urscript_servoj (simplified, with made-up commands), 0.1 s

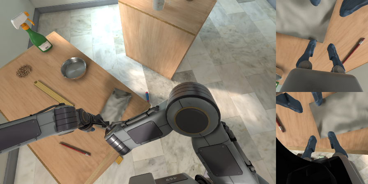R joints 123 -18 62 110 37 3 -17, 272 110 918, 21 30 -93, 81 -58 0, 32. L joints 127 32 42 127 51 -11 -128, 314 188 917, 0 -1 -100, -84 55 0, 31. Torso joints 486. Base. Camera 215 -10 1504, 36 -7 -93, -19 -98 0
right: servoj([2.1535, -0.3095, 1.0780, 1.9126, 0.6461, 0.0452, -0.2926])
right: rq_move(143)
left: servoj([2.2205, 0.5501, 0.7372, 2.2083, 0.8953, -0.1936, -2.2303])
left: rq_move(143)
set_torso([0.486])
set_base([0.000, 0.000, 0.0000])

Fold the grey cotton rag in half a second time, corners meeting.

right: servoj([2.1481, -0.3089, 1.0839, 1.9179, 0.6464, 0.0546, -0.3072])
left: servoj([2.2213, 0.5498, 0.7338, 2.2062, 0.8943, -0.1937, -2.2549])
set_base([0.000, 0.000, -0.0001])
